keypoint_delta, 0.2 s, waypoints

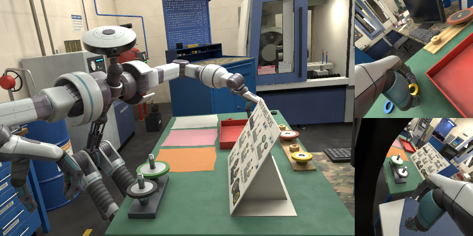R -328 319 581, 0 100 -1, 80 1 60, 58, tips 21 18 154, 30 97 155, 6 97 155. L 412 525 1633, 0 100 0, -94 0 34, 31, tips 22 -31 153, 30 -83 155, 6 -83 155. Base. Camera 546, -3 28 96, 99 11 0

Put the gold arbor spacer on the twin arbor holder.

R500500500497500497504500503t500500500i500500500m500500500 L500500500514500495486500505t501489498i500507498m500505499 B500500500
